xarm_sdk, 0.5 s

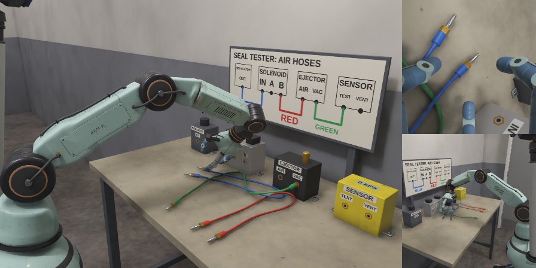R 566 18 909, -16 65 -74, 76 56 33, 76, tips 0 -46 147, 40 23 147, -40 23 147. Base. Camera -160 -843 1388, 59 75 -32, 79 -62 0
arm.set_servo_cartesian([565.9, 17.7, 908.8, 156.0, -35.7, 141.0])
arm.set_gripper_position(456)
arm.move_thumb(0.0, -46.4, 147.1)
arm.move_index(39.8, 23.0, 146.9)
arm.move_middle(-39.9, 22.6, 146.8)
base.move(0.0, 0.0, 0.0)

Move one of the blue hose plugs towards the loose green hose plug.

arm.set_servo_cartesian([565.8, 24.7, 900.7, 157.0, -34.3, 140.6])
arm.set_gripper_position(312)
arm.move_thumb(0.0, -34.1, 136.2)
arm.move_index(28.1, 16.6, 133.9)
arm.move_middle(-28.3, 16.2, 133.8)
